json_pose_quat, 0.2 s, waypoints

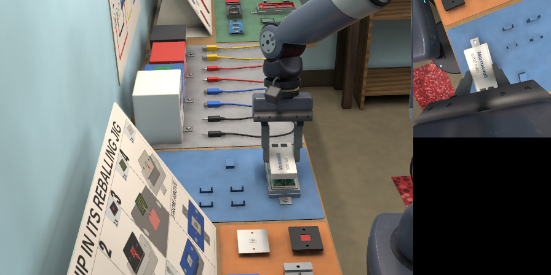R 334 -168 57, -1 27 -96, 100 10 1, 48. Camera 349 830 695, 11 -85 -51, -99 -11 -4
{"arm": {"position": [0.334, -0.168, 0.057], "rotation": [0.095, -0.665, -0.735, -0.094], "gripper": 0.048}}

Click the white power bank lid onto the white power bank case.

{"arm": {"position": [0.332, -0.168, 0.050], "rotation": [0.098, -0.659, -0.740, -0.092], "gripper": 0.038}}
